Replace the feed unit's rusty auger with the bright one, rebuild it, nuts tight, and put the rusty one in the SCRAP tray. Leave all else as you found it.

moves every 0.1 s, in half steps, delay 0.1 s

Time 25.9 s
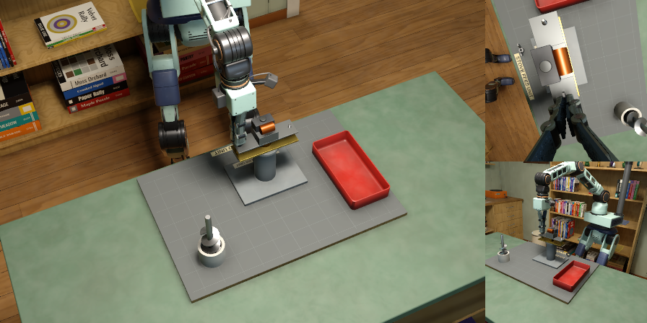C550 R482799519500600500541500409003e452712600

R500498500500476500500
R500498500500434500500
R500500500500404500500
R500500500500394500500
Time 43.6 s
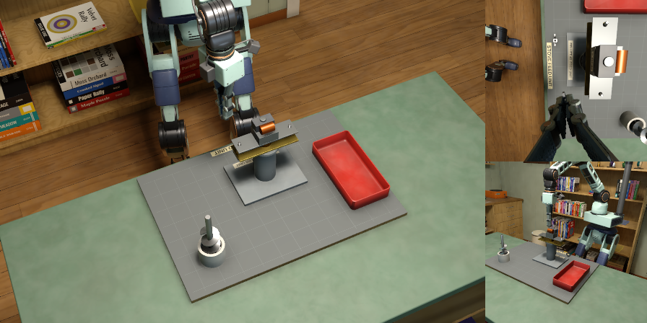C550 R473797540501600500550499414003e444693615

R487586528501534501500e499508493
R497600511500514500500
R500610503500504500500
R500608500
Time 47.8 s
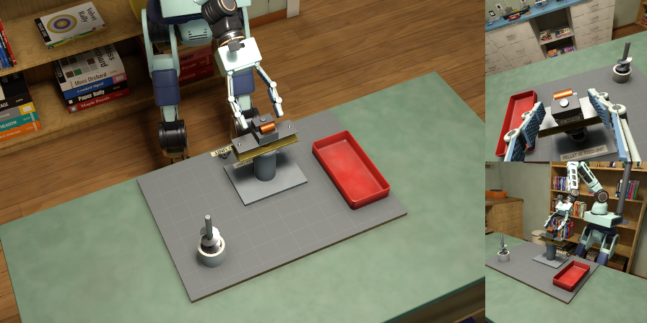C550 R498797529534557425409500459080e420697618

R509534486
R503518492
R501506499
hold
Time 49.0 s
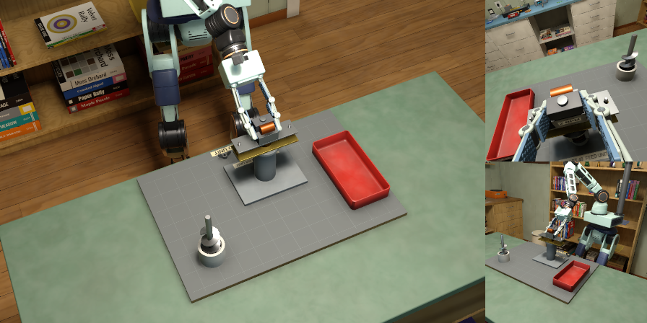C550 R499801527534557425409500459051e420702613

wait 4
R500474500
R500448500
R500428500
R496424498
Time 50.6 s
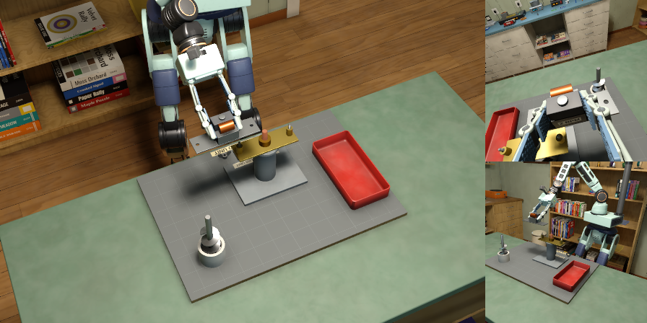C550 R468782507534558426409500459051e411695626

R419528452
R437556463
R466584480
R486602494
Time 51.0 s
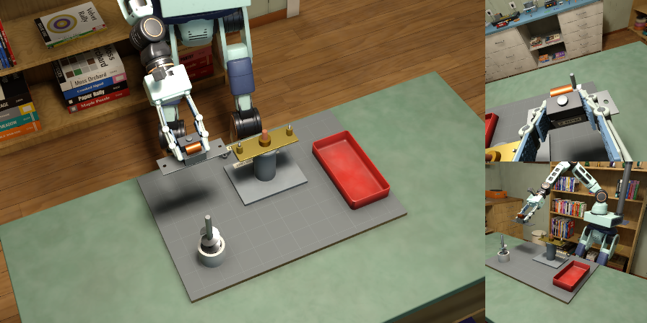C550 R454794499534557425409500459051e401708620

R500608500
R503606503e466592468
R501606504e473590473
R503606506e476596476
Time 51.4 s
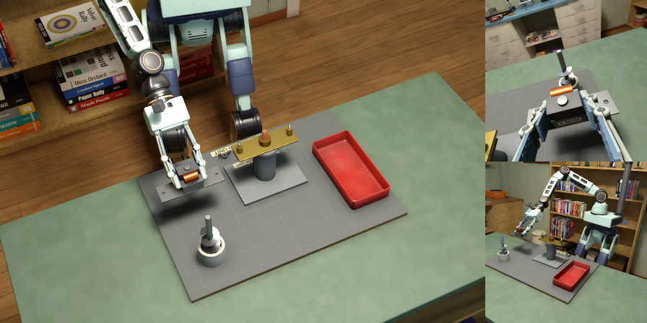C550 R454815498534557425409500459051e393729613

R503594503e480588483
R503582503e487582485
R500556503e493558490
R500536503500500500529e497536494
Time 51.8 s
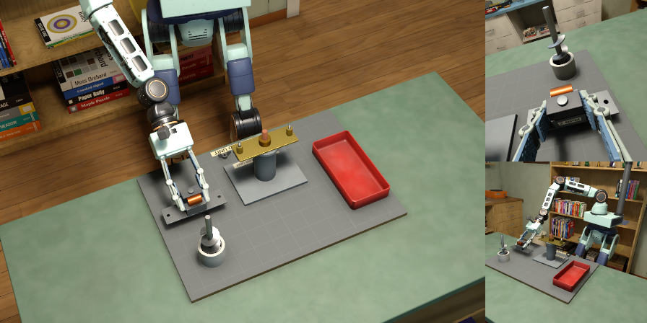C550 R454837498534557425409500459051e389746610

R500514503e499514499
Re500500500
hold
hold
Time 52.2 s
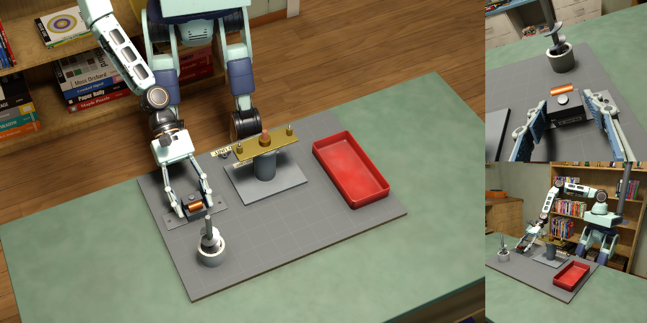C550 R454839499534556425409500459078e389748609

hold
hold
hold
R497482508
R493462517
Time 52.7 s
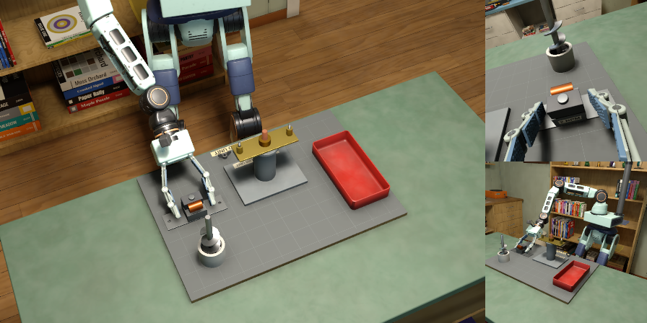C550 R454836500534557425409500459080e389746610

R489446523
R488438529500500500480
R493426544
R504420558
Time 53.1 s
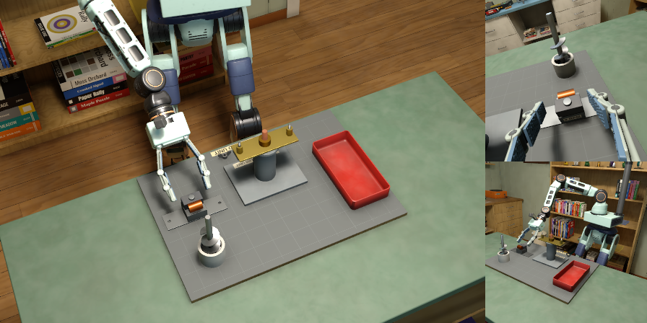C550 R452824506534557425409500459068e386733617

R522426572
R538438581
R544446585
R545446586
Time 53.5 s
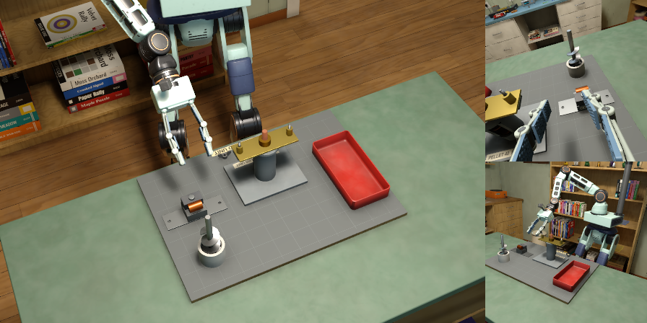C550 R458809524533557425409500459060e386717627

R551446584
R560448576
R580460547
R598472514
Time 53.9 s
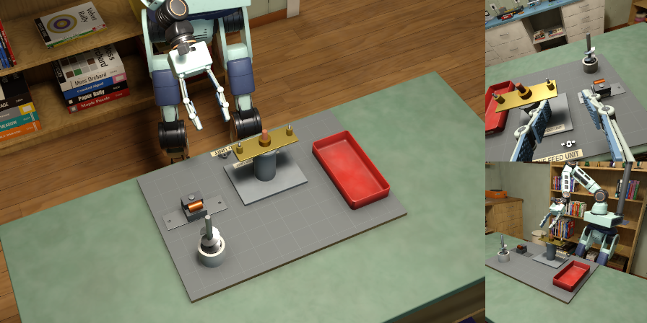C550 R471799539533557425409500459060e392705632

R609486483503498500500
R602494470
R582498472
R555498480
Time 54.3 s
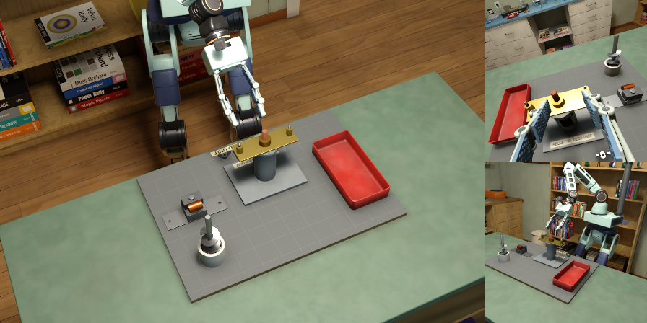C550 R493797534534558425409500459060e408702619

R526498490
R509498498
hold
hold
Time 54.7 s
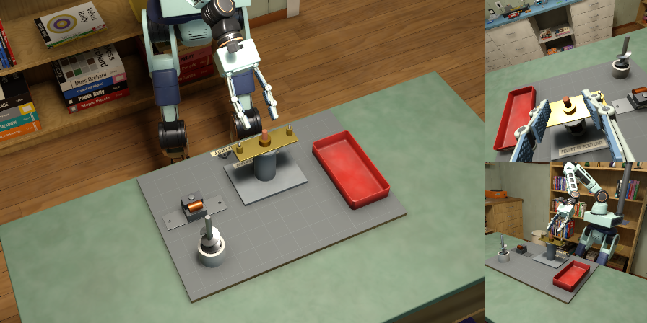C550 R496797533534557425409500459060e411702617

R506524486
R513548475
R514556474
R511542479
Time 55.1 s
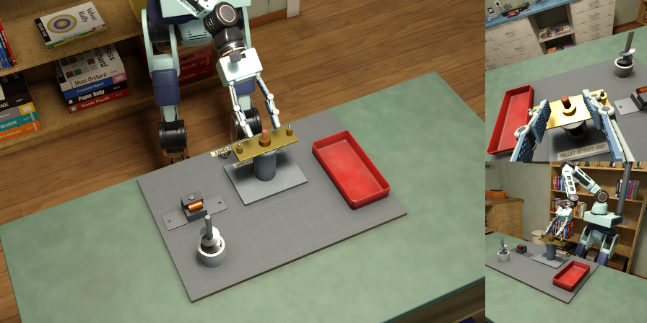C550 R498806528534557426409500459060e411711610

R506524489
R502508496
hold
R499498501500500500460
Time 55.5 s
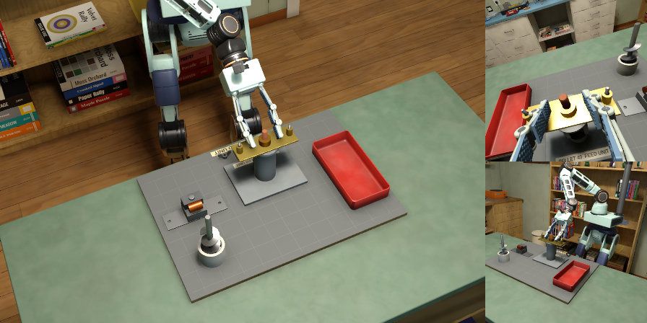C550 R499807527534557425409500459060e412714608

R500500500500500500460
R500500500500500500460
R500500500500500500460
R500500500500500500464
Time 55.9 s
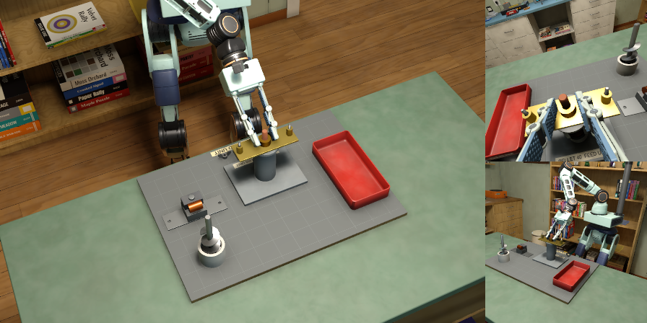C550 R499807527534557425409500459029e412714608

hold
hold
hold
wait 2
R500472500
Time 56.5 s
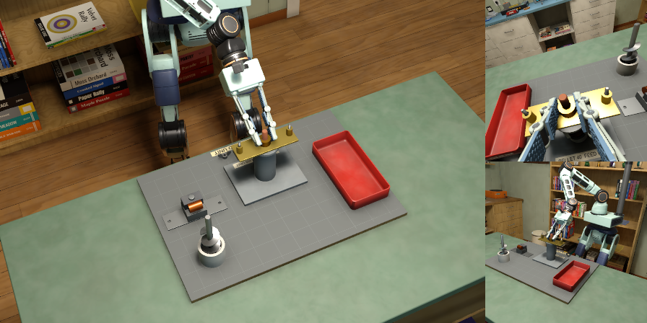C550 R499807527534557425409500459029e412714608

R500444500
R501424501
R496422501
R468436497
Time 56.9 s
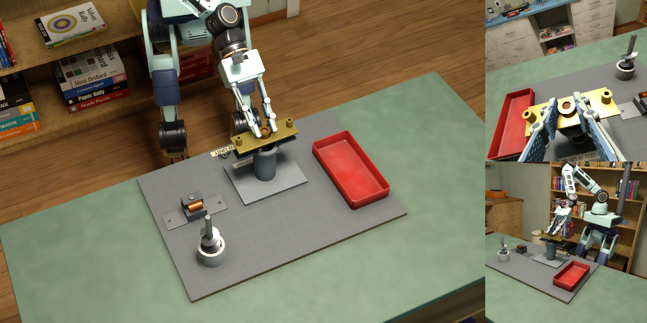C550 R499796528534558426409500459029e415701616

R435454491
R410476487
R400490485
R395496484
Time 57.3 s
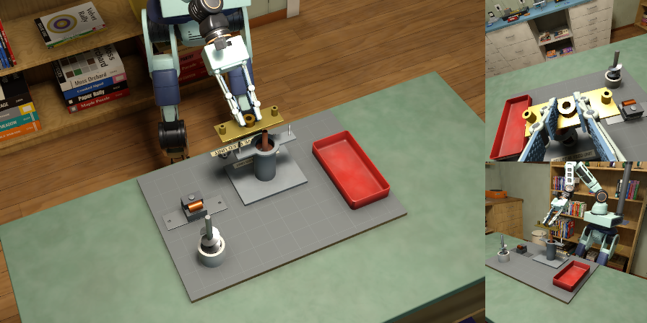C550 R484788525534558426409500458029e407697627

R394498487497502500500
R393498486
R396502486
R402516486
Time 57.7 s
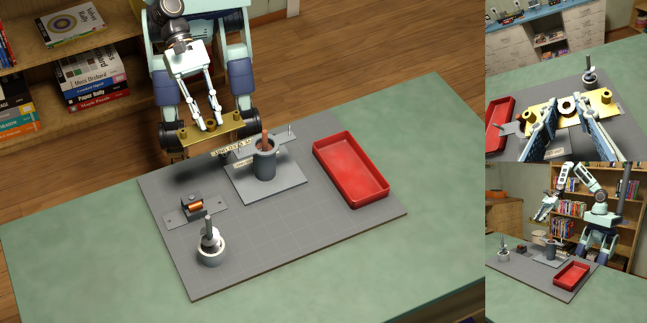C550 R458788522534557425409500459029e395700636

R411536488
R440566492
R470590497
R494602500500502500500
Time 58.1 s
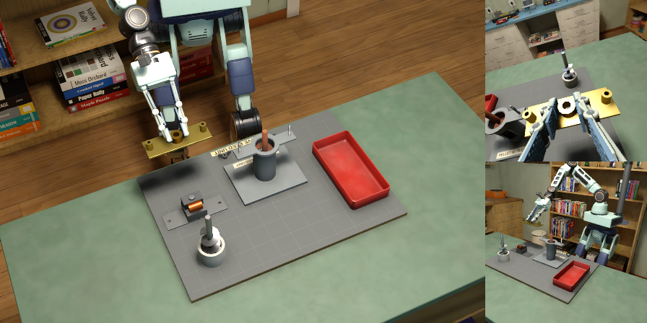C550 R445799520534557425409500459029e383714635

R501604501e466594468
R501606501
R500602503
R501592504
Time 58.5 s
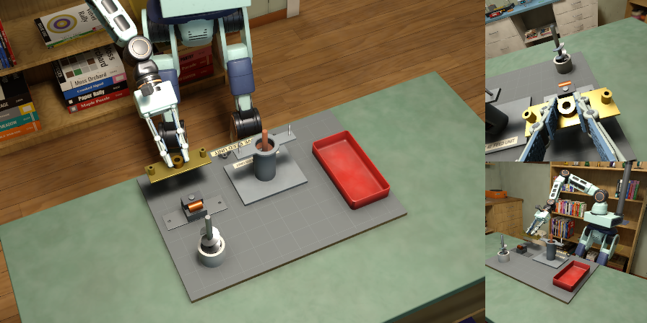C550 R444825519533557425408500460029e376736629

R500578503
R501556501
R501536501500500500531
R500516503
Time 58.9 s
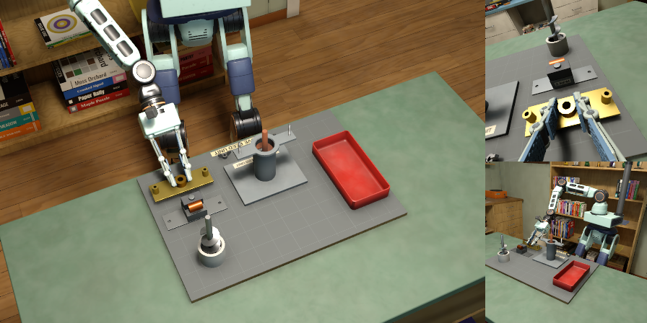C550 R445838519533557425409500460031e374750628

hold
R499502501
hold
hold
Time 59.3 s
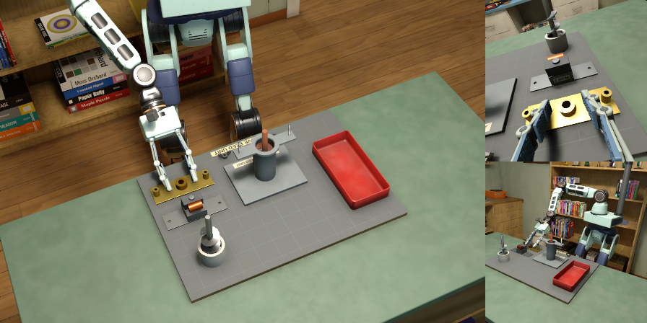C550 R444839520533557424408500460060e373751628

hold
hold
R495470512
R491438526500500500485
R504418537
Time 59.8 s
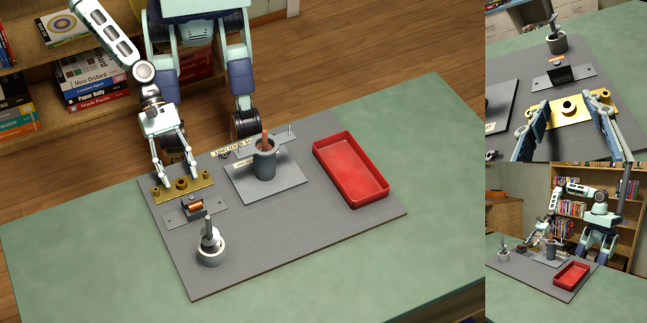C550 R443830524533557424408500460057e373744631

R525418540
R549424540
R566430538500498500500
R573434537e537424494
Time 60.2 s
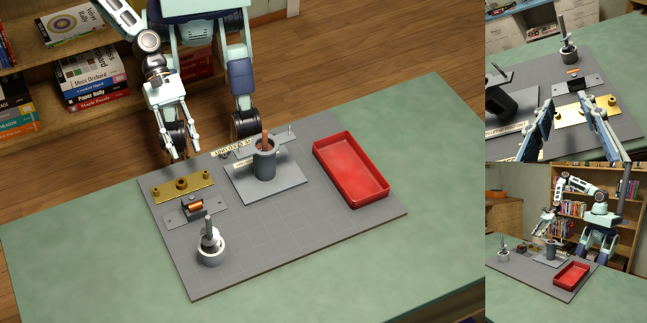C550 R455814532533557425409500459045e376728634

R570436536e543424494
R573436534e544432495
R578440530e549440491
R587450516e558448475
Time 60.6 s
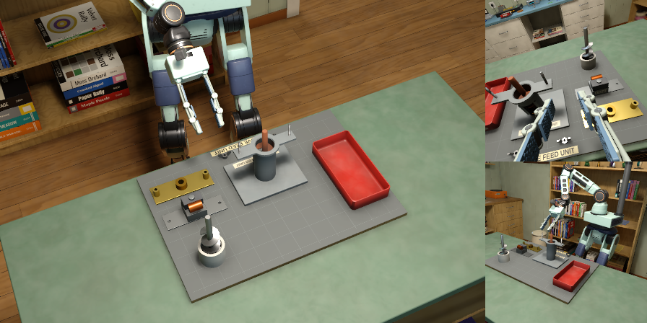C550 R471801540533557425409500459045e386712632

R594462499e563462457
R596476481501498499500e567480443
R591488472e566492441
R571494477e555500453
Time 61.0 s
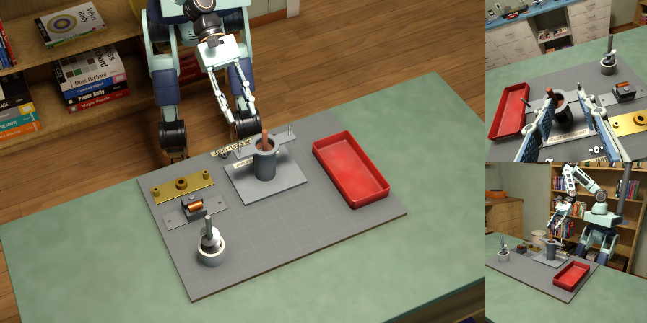C550 R491796536534557425409500458045e401707621

R550496484e539502468
R523498493e518502484
Re503504495
R500500500
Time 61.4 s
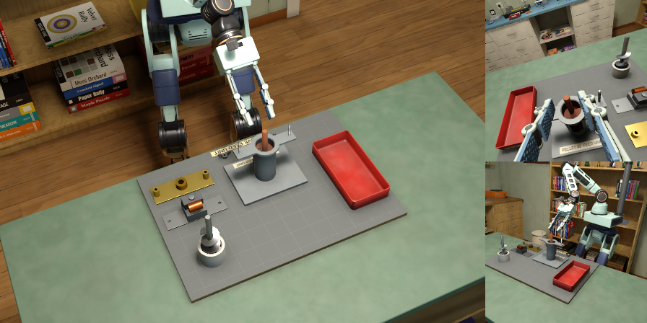C550 R496796534534557425409500459045e406707617

hold
R502502496
R507522483
R513544472
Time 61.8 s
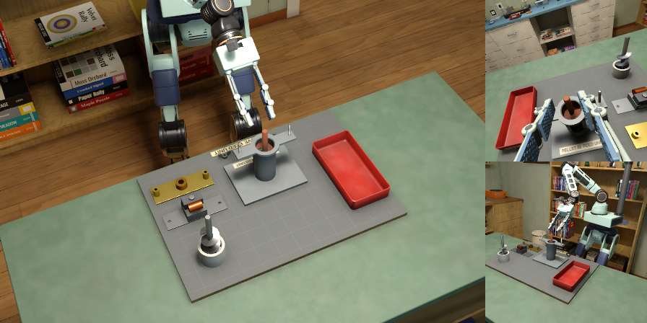C550 R496797533534557425409500458045e406709615

R514550468501500501500
R513542472
R508522485
hold
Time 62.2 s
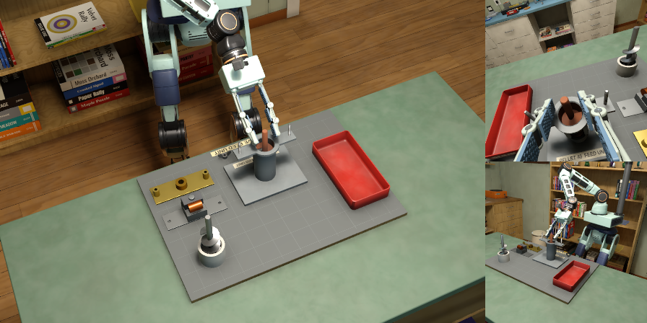C550 R499806527534558426409500458045e408717608

hold
R499500501500500500460
R500500500500500500460
R500500500500500500460
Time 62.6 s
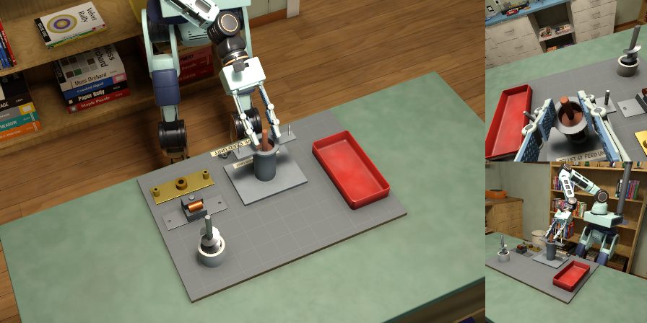C550 R499806527534558426409500458030e408717608

R500500500500500500464
hold
hold
hold
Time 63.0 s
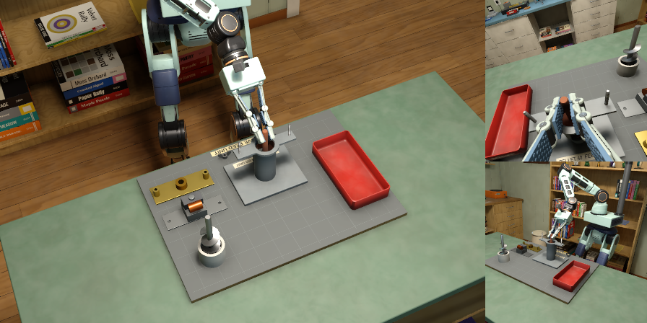C550 R499806527534557426409500458013e408717608

hold
hold
hold
R500464500
R500428500
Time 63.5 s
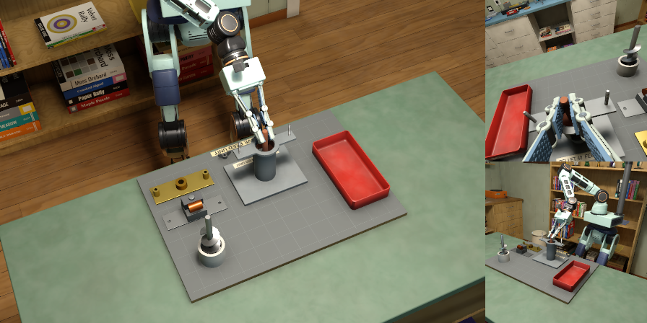C550 R499801527534558426409500458013e409715609

R500402500
R500396500497500500500
R501394499
R506400500497500500500
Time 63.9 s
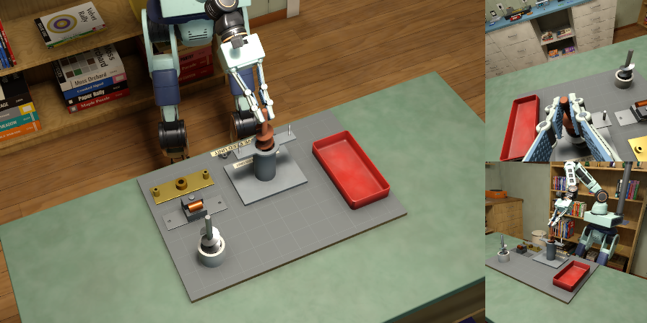C550 R499779527534558426409500458013e415695623

R533418500492492500500
R561442499486482499500
R584462498482472500500
R596478500477466502500
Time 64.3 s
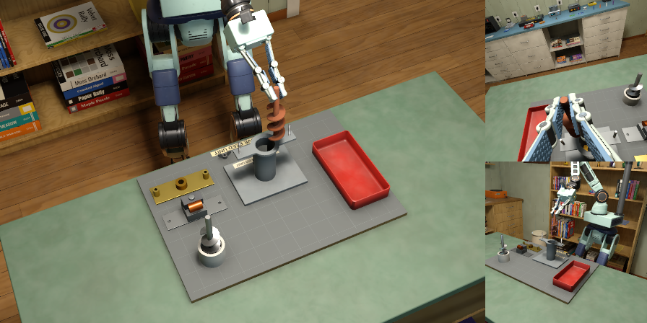C550 R511769527543552426415496447013e419691626

R599498505476462506500
R596518511475458511500
R587540516473454518500
R580554520473452521500
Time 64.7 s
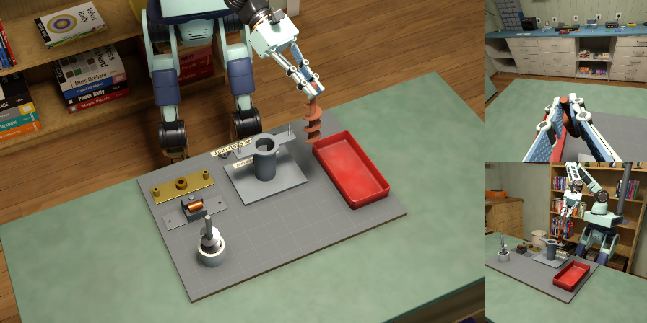C550 R531772529561543433436477427013e419704612

R577564523473452521500
R572566521472452523500
R568572522469448528500
R560576519467444532500
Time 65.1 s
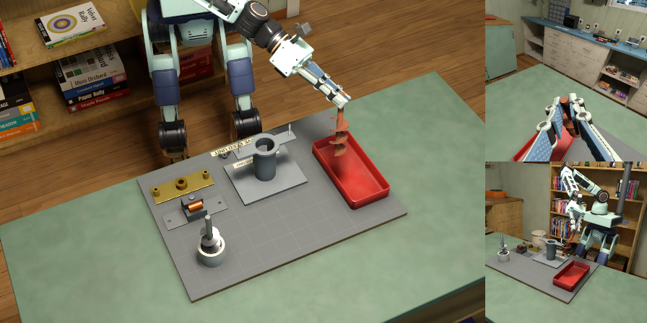C550 R549788534577543453478448417013e423718601

R547578514470442538500
R532572509474444540500
R519554507477456531500
R512536505483470520500
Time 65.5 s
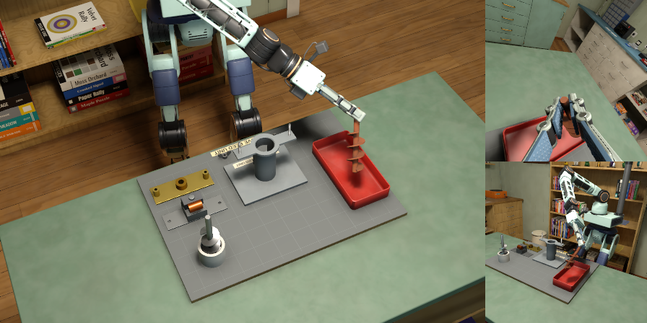C550 R555801536579554472519435426013e433723595

R505518503491484511500
hold
hold
hold
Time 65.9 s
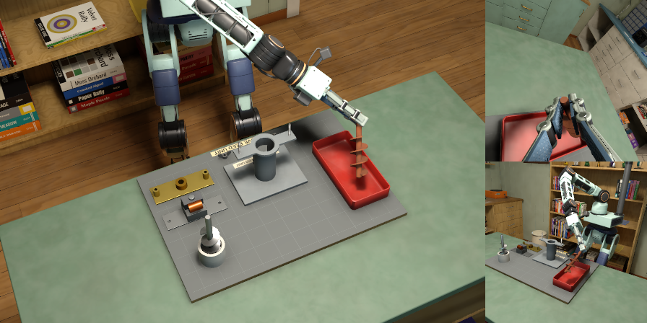C550 R556804536578557476527433430013e436723594

R498532504490488509500
R495564510478472520500
R494574514467458529500
R488564516461452538500
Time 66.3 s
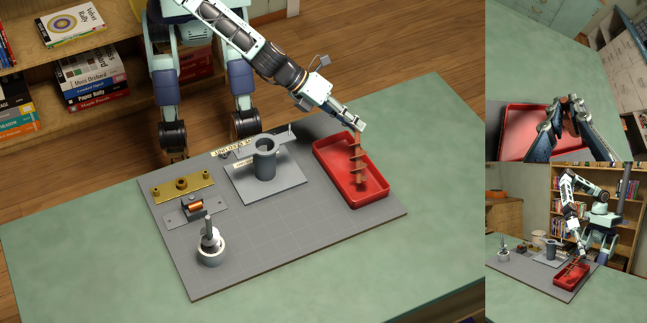C550 R555817538573566482553429453013e439727592

R483552518456450544500
R484544515452452546500
R482540510448456547500
R481540506448460547500
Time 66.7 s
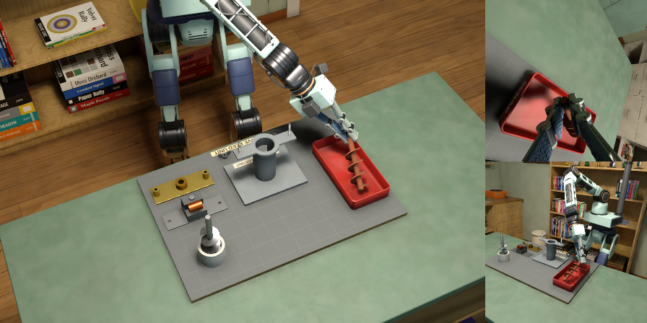C550 R551826541557580480581441494013e454719596

R483538505449464548500
R484538501452468548500
R489530499458476540500
R490522498464484532500
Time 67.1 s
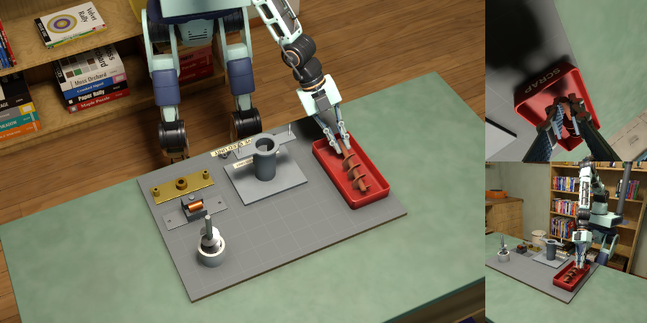C550 R548835541534585460592479533013e483709609

R492520497469490528500
R493518495472492525527
R496510496482494519500
R496504498492498509500
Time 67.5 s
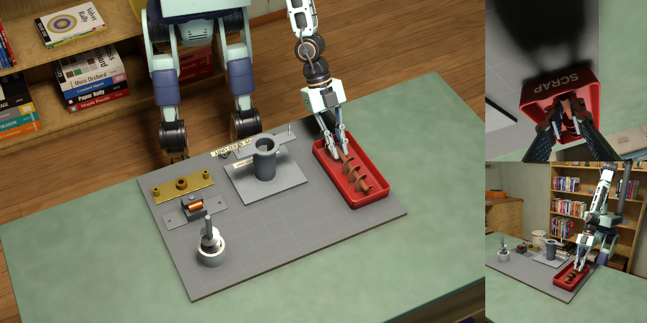C550 R547838540525582448591499541024e507712626

hold
hold
hold
hold
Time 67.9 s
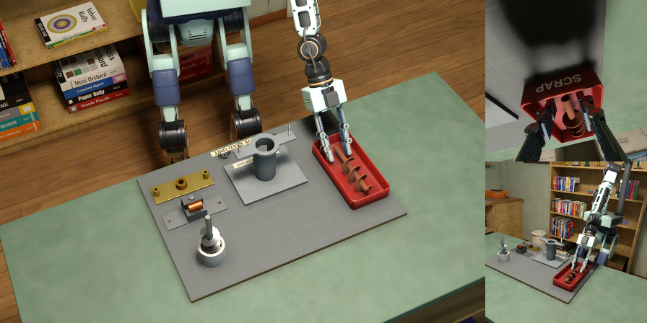C550 R547838540523582448591500541040e509713627

R500464500490494498500e515486535
R500426500480488496505
R497402503478490493500
R486396499480498486500
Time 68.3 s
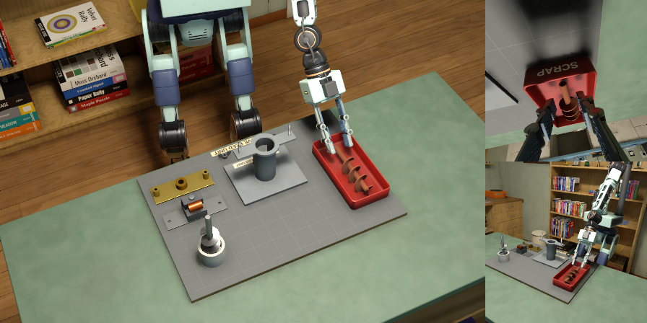C550 R546825540529575440589502546045e512707638

R464400502489514472500
R444408507498530459500
R434414508504538448500e448440525
R432418508510542442500e433440515
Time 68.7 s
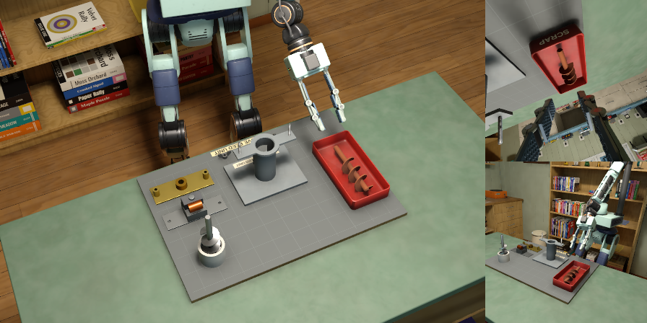C550 R534803542538562431593472525045e504694646

R426428499515544438500
R424438487519548434500
R424452472523550433500
R427466463526548436500
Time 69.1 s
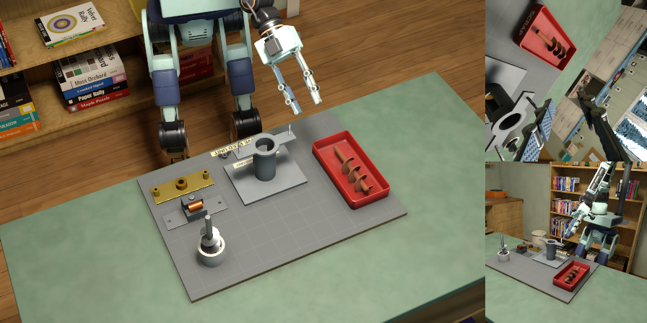C550 R518790538539553425570430486045e485683644

R429478456529546436500e442488469
R430484452528548435500e448496466
R432488448529548434500e447500464
R431490444529548434500
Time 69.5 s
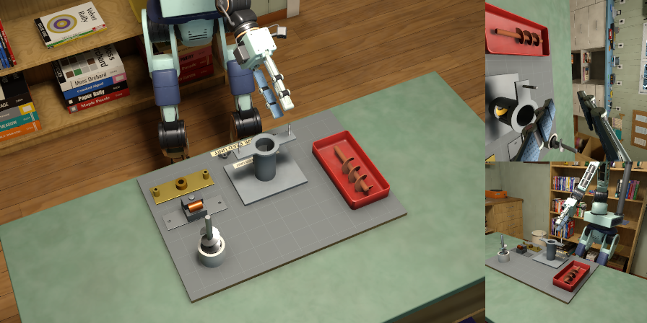C550 R505787529538551423526414456045e473682637

R432496440528548435500
R431504433528548435500
R433512423525548438500
R435518416525548440500
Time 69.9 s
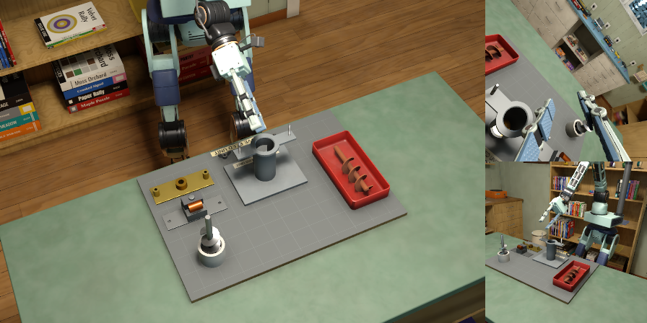C550 R488788512532550420460431440045e462685626

R440526415523546445500e441538437
R441530413518546449500e427546437
R443532412518546449500e421554439
R447530414516544448500e425560443
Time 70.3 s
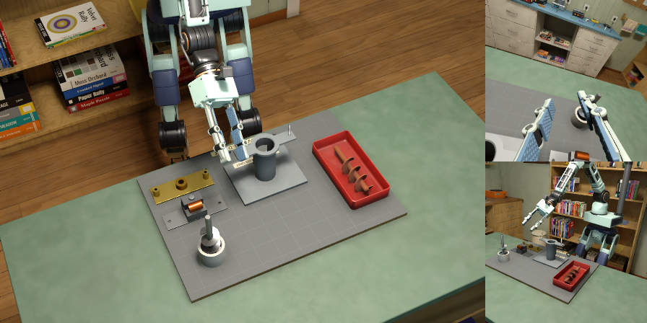C550 R477793495525551418423459451045e447695613

R444530413513544448500e432566445
R447530416513542451500e445568450
R460524434511534461500e461556462
R473518455506524473500e477542475
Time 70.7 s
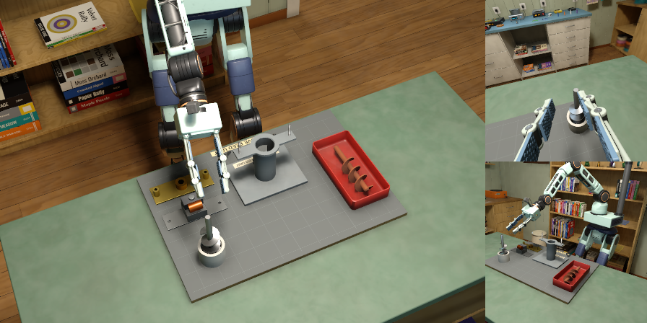C550 R466799478518552416403494475045e435709603

R487510479501512486500e492522488
Re499508496
R503500500500500500500
hold
